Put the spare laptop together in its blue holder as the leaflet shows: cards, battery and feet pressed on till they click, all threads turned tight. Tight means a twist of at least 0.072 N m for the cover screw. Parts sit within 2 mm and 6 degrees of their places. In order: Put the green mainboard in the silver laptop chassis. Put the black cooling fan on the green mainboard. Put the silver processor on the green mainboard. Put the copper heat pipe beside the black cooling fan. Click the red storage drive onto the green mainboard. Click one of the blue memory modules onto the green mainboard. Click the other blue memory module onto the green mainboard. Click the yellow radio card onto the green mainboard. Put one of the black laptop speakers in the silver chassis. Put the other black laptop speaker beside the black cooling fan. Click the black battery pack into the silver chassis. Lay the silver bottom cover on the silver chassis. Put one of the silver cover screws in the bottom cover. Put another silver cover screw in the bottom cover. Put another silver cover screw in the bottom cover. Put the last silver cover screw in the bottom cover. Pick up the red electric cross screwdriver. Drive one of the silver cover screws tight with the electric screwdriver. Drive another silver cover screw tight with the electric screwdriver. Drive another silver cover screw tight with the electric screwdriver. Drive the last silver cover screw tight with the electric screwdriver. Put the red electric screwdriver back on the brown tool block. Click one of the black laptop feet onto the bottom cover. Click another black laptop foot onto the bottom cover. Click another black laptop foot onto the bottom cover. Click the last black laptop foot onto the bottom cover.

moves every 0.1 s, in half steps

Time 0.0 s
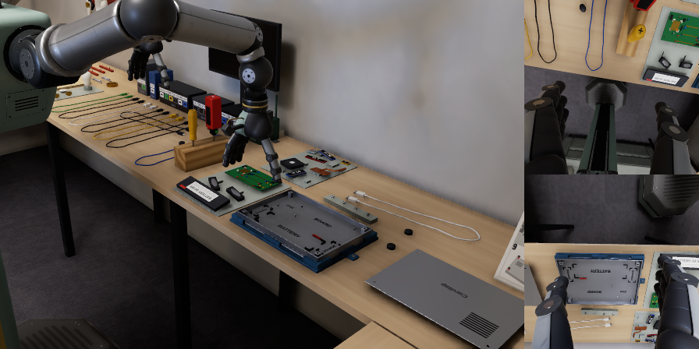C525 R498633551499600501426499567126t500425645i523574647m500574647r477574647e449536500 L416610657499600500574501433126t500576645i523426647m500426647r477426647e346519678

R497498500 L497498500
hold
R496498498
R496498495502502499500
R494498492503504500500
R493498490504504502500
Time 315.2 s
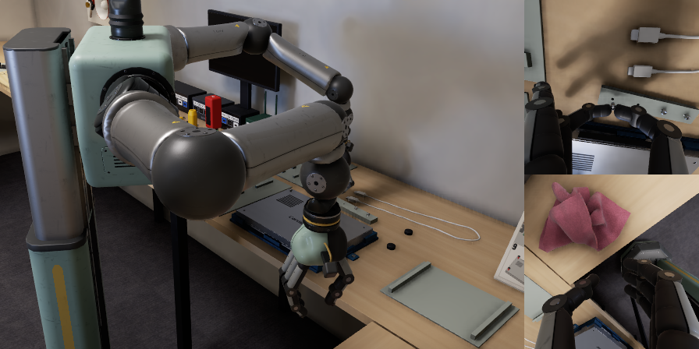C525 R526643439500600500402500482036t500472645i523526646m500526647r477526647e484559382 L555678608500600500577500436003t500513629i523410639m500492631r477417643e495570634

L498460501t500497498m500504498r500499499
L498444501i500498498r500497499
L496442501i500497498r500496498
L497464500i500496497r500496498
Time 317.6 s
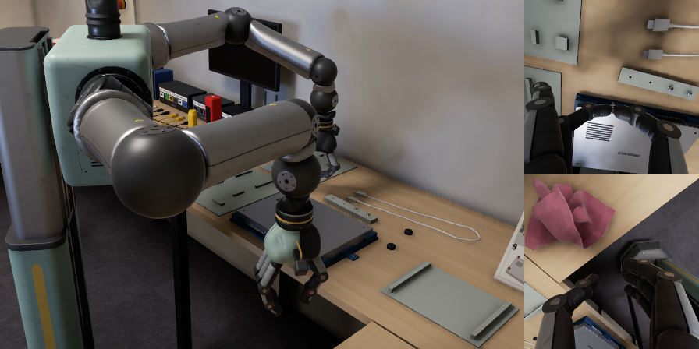C525 R515643439500600500402500482036t500472645i523526646m500526647r477526647e473559382 L544666609500600500577500436003t500512629i523409638m500492631r477410639e482564636

hold
L480498490500492500500
L458496477500482500500
L437496465500472500500
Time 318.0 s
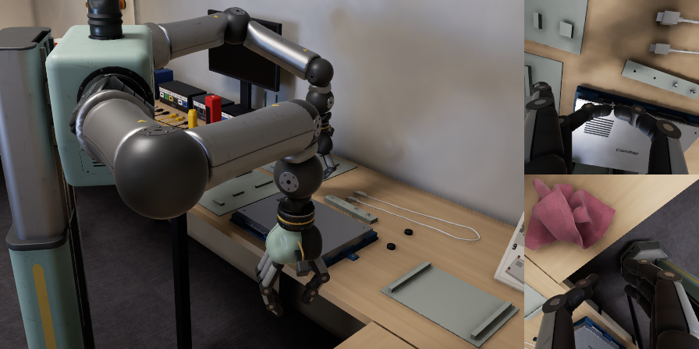C525 R516644439500600500402500482036t500472645i523526646m500526647r477526647e474559382 L539666606500600500583500444003t500512629i523409638m500492631r477410639e480564638

L422498456500466500500
L417500452499464498500
L415500449498462501500
L415498449498462501500e485504514
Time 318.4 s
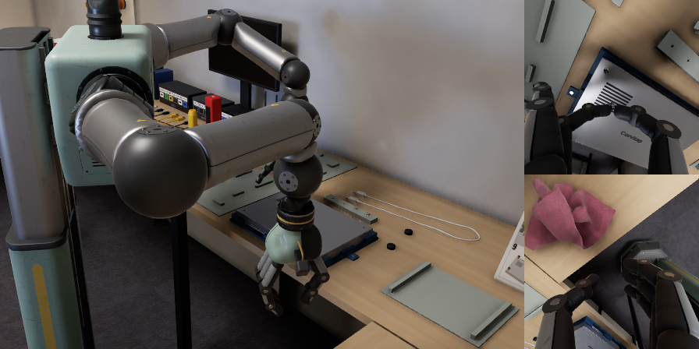C525 R516643440500600500402500482036t500472645i523526646m500526647r477526647e474559382 L521666595500600500595500468003t500512629i523409638m500492631r477410639e474566643

L416498451500462500500e492504506
L417502452500462500500e498494501
L416504451498460501500e505488494
L417508449498460501500e510500493
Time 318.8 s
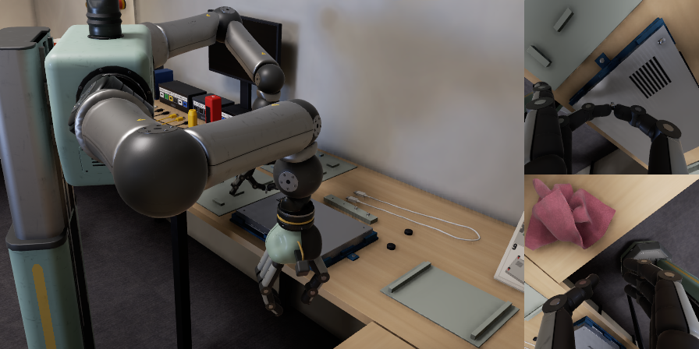C525 R516644439500600500402500482036t500472645i523526646m500526647r477526647e474559382 L503666584501600500600499497003t500512629i523409638m500492631r477410639e473564644

L420516453498464501500e514514489
L434516462498470501500
L454510475498478501500
L473506488500488500500
